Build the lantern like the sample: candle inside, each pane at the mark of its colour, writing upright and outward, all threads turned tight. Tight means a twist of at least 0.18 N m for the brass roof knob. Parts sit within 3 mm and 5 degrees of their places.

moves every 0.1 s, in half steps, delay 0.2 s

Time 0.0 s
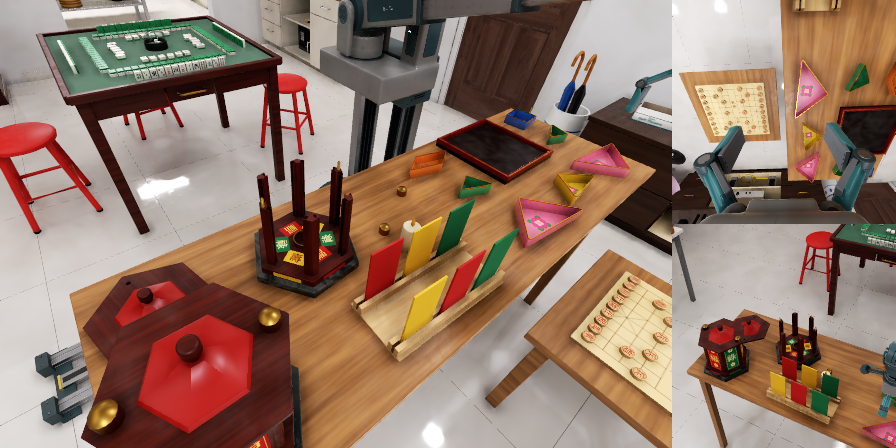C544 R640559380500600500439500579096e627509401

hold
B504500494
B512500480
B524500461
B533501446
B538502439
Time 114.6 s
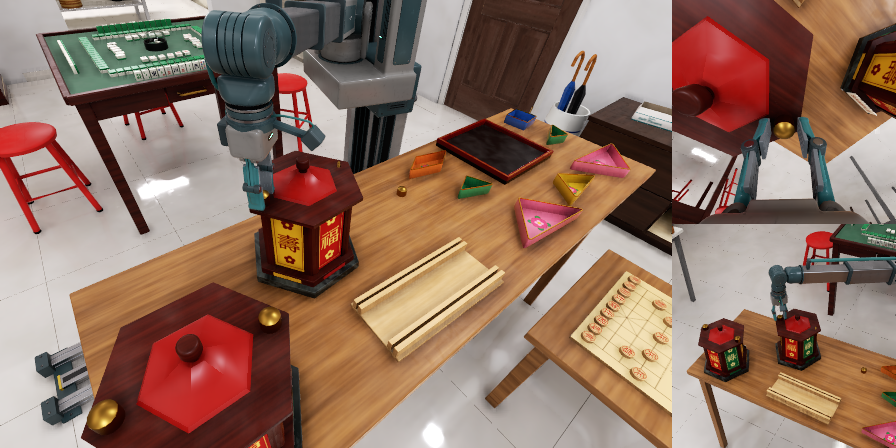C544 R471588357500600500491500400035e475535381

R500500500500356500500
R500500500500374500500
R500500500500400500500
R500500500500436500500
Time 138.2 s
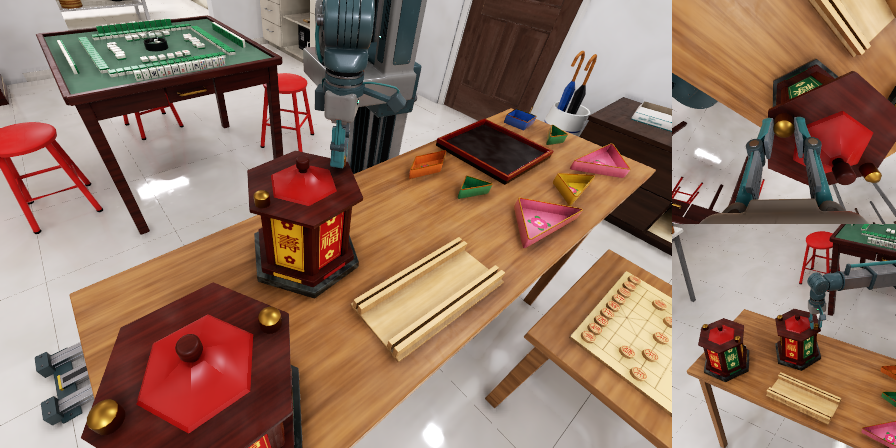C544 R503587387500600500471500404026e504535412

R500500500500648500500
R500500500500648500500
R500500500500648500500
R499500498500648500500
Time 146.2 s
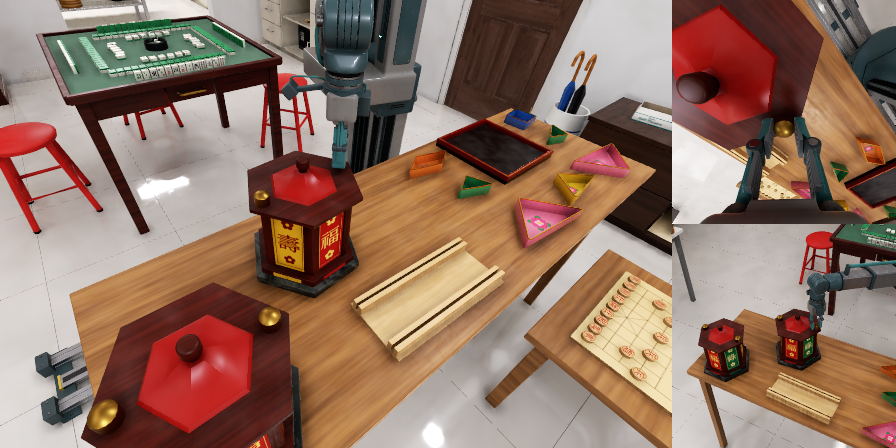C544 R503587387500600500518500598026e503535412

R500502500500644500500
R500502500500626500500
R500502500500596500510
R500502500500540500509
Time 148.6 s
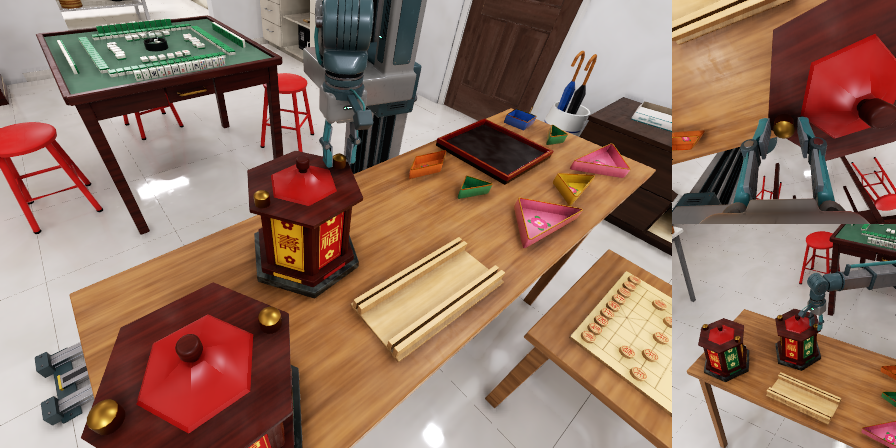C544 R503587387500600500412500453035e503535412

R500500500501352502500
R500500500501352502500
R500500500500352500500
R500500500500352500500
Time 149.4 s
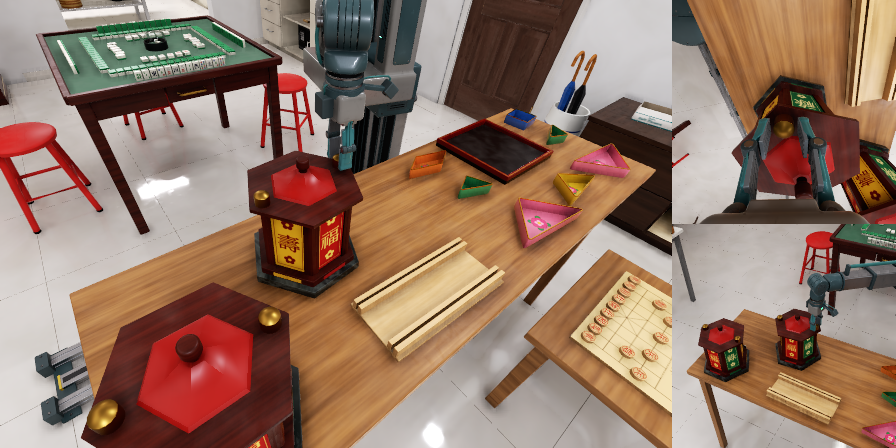C544 R503587387500600500556500417035e504535412

R500500500500400500500
R500500500500438500500
R500500500500468500500
hold
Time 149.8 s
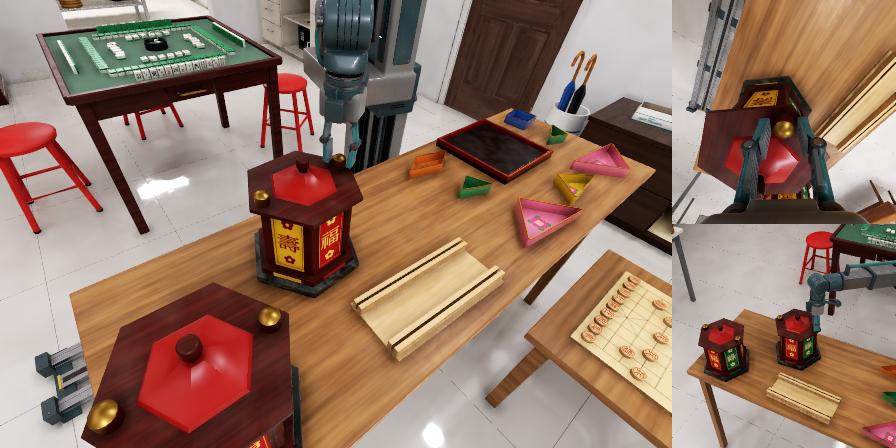C544 R503587387500600500596500471035e503535412

hold
hold
hold
R500500500500524500465
R500500500500554500500
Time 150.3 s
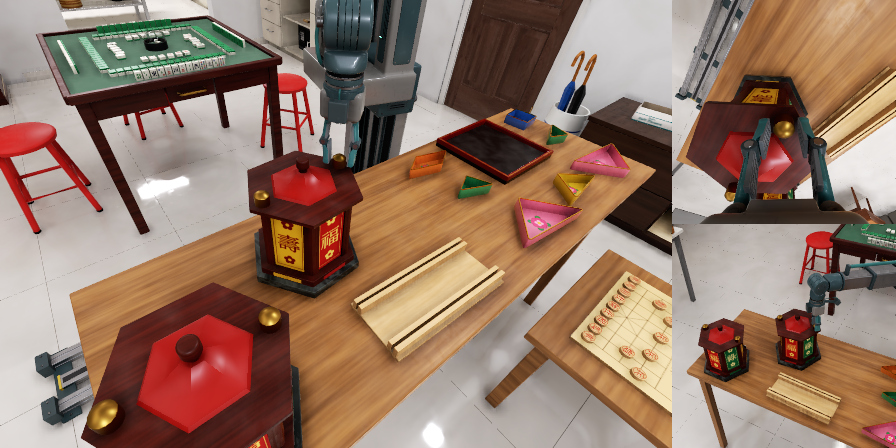C544 R503587387500600500598500480035e503535412

R500500500500592500500
R500500500500618500500
R500500500500636500500
R500500500500644500500
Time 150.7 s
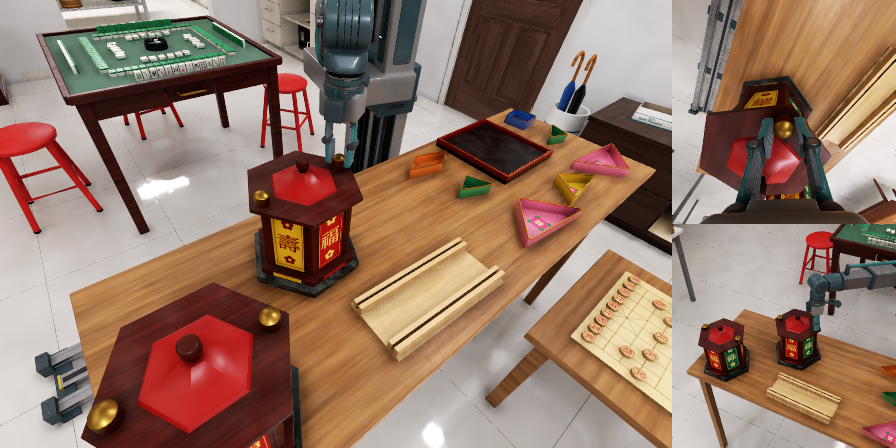C544 R503587387500600500590500457026e503535412

R500500500500648500500
R500500500500648500500
R500500500500648500500
R500500500500648500500
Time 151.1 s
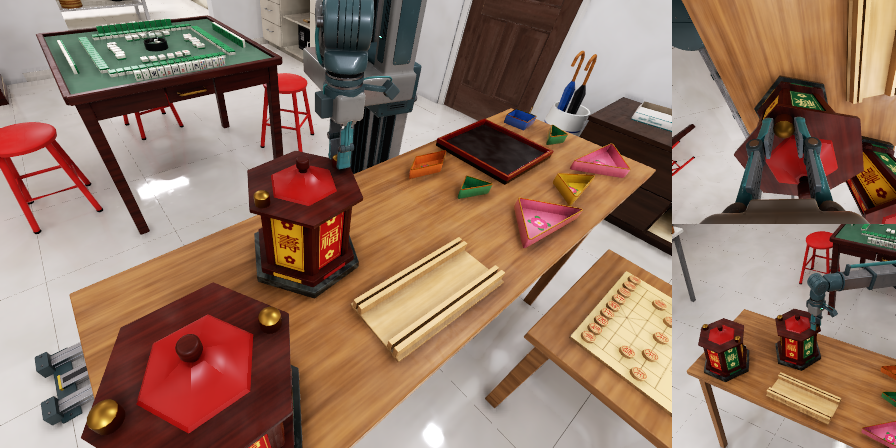C544 R503587387500600500533500406026e504535412

R500500500500648500500
R500500500500648500500
R500500500500648500500
R500500500500648500500
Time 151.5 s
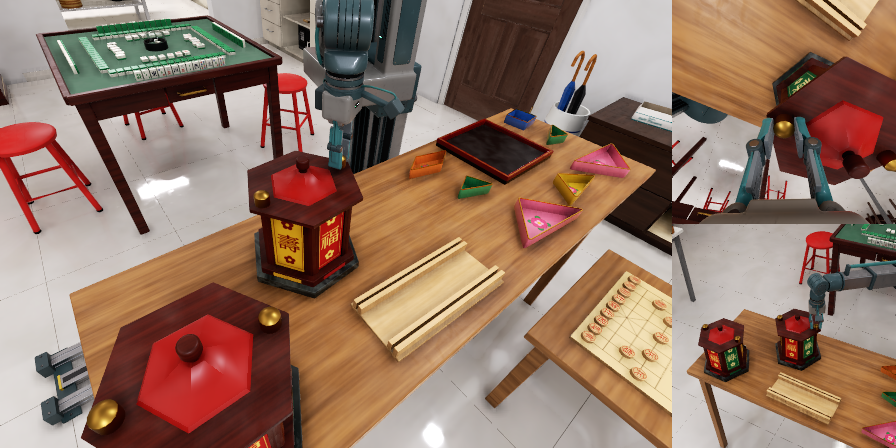C544 R503587387500600500452500412026e504535412

R500500500500648500500
R500500500500648500500
R500500500500648500500
R500500500500648500500
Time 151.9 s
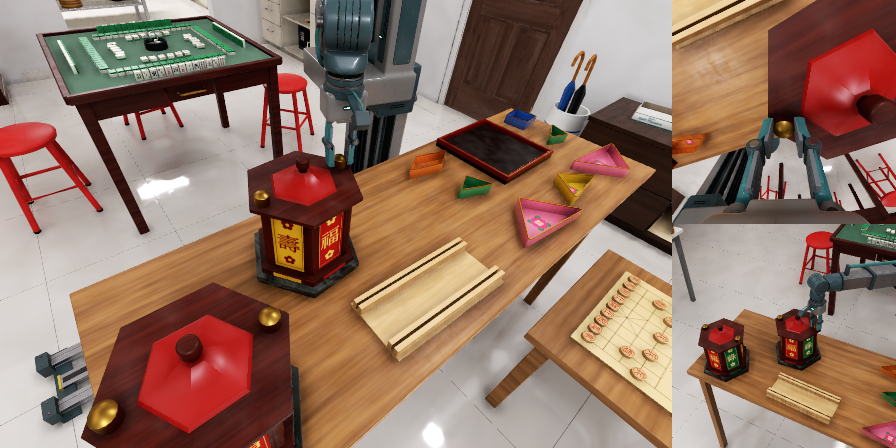C544 R503587387500600500403500477026e504535412

R500500500500648500500
R500500500498648501500
R500500500498648501500
R500500500500646500500
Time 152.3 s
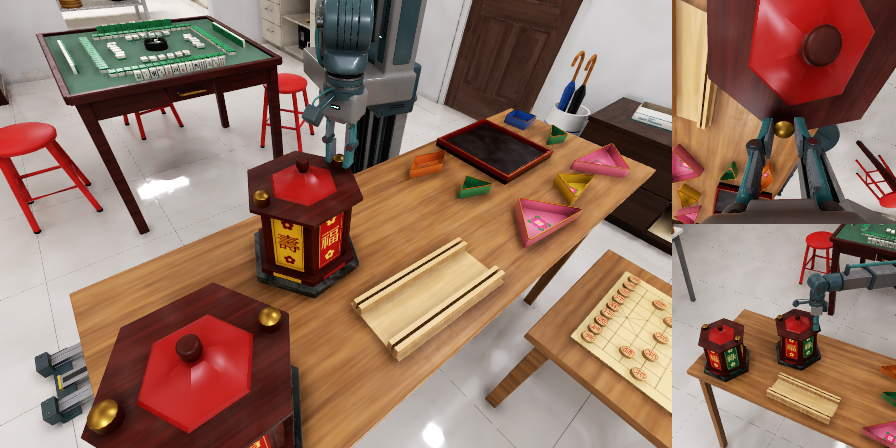C544 R503587387500600500418500557026e503535412

R500502500500646500500
R500502500499648498500
R500502500500648500500
R500502500500648500500
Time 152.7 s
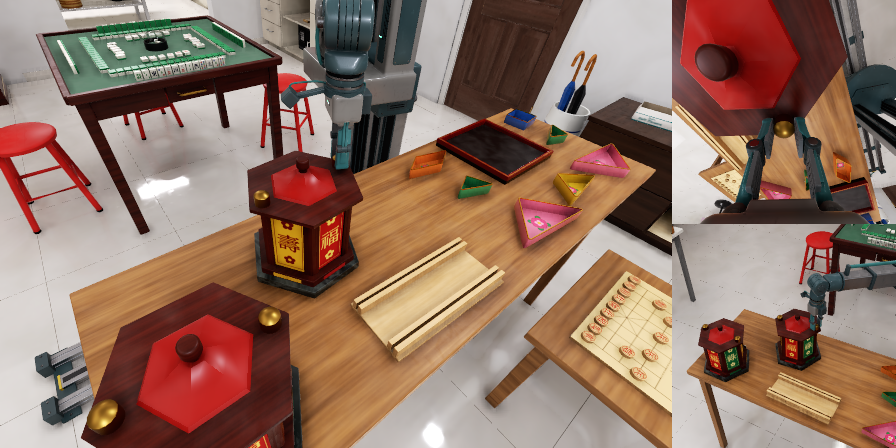C544 R503587387500600500487500599026e504535412

R500502500500648500500
R500502500500644500500
R500502500500626500500
R500502500500596500510
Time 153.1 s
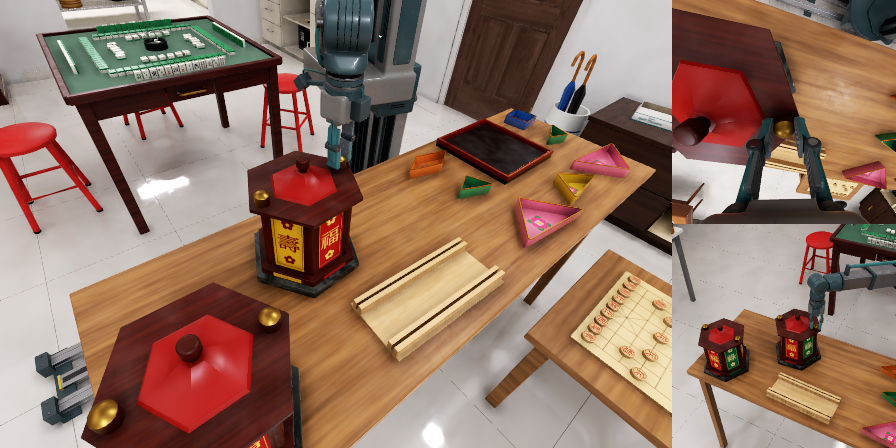C544 R503587387500600500565500576026e504535412

R500500500500540500509
R500500500500482500500
R500500500500424500500
R500500500500384500500
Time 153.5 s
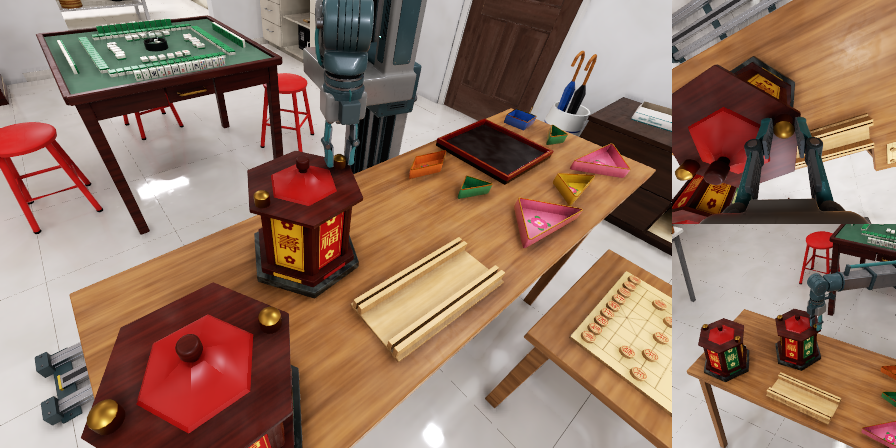C544 R503588387500600500596500527033e503535412

R500500500500362500500
R500500500500356500500
R500500500500354500500
R500500500500352500500
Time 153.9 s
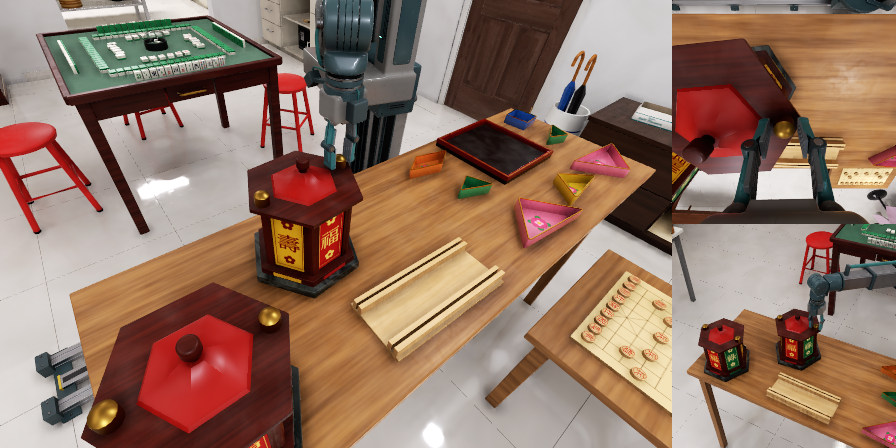C544 R503588387500600500569500572035e504535412

R500500500500352500500
R500500500500352500500
R500500500500352500500
R500500500500352500500
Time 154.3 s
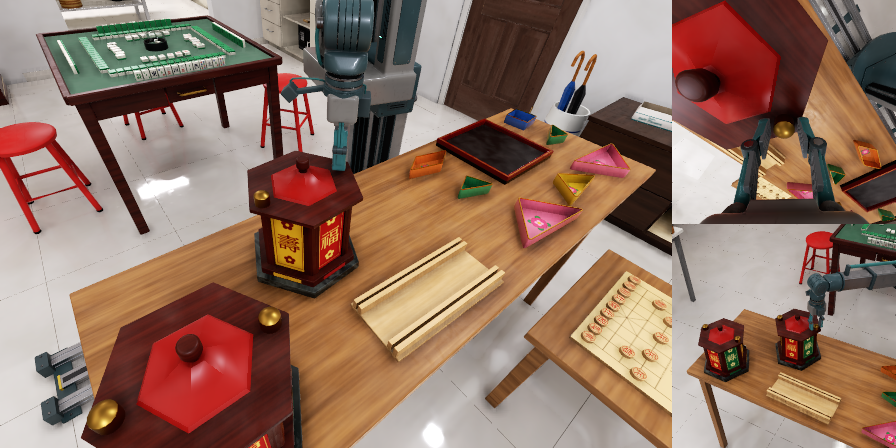C544 R503588387500600500493500600035e504535412

R500500500500352500500
R500500500500352500500
R500500500500352500500
R500500500500354500500
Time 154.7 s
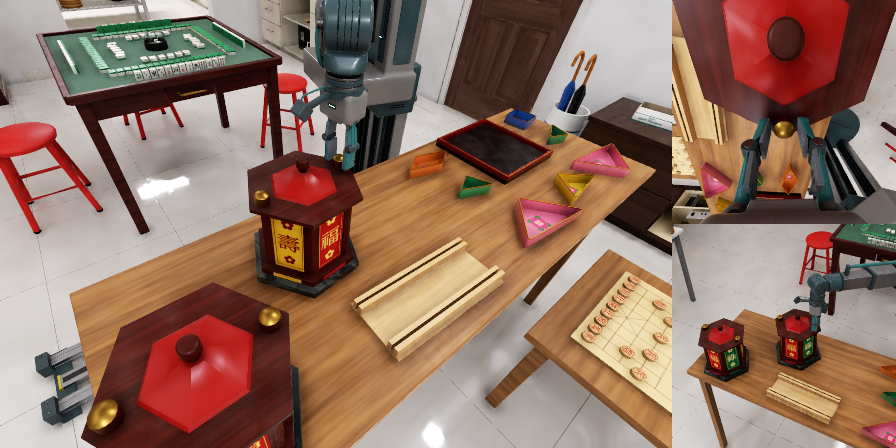C544 R503588387500600500421500561035e504535412

R500500500500354500500
R500500500500352500500
R500500500500352500500
R500500500500352500500
